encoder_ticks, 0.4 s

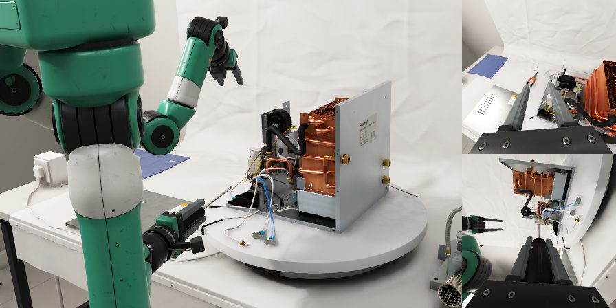R joints -60 -19 115 -81 -34 -11, 302 58 219, 89 45 0, 0 0 -100, 27. L joints -11 56 98 139 107 21, 550 252 444, 63 52 -58, 64 -77 0, 39. Torso joints 291. Base. Camera -274 -864 689, 56 77 -30, 80 -60 -6
1366,1831,3353,1124,1667,1928,27,1927,2690,3160,3630,3263,2284,39,291,0,0,2048

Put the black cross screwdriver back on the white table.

1361,1836,3350,1124,1662,1928,0,1930,2690,3161,3631,3263,2281,39,291,-2,24,2057
